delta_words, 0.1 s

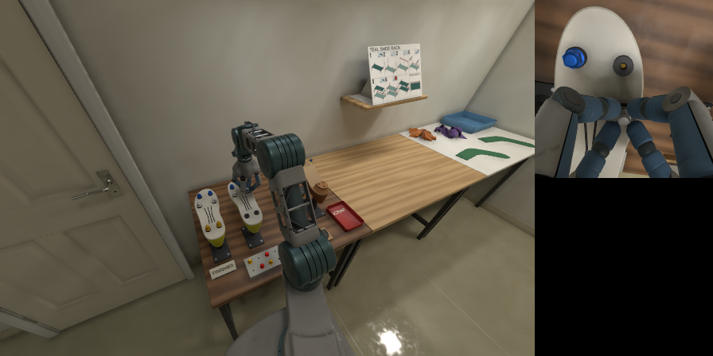R -91 596 648, 0 100 0, 98 0 -18, 16, tips 0 -18 155, 18 0 155, 0 18 155, -18 0 155. Base. Camera 794, 0 64 77, 100 0 0

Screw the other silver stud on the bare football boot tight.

R right 0 ccw 29 open 1t500500501i501500501m500501500r499500501 B500500500
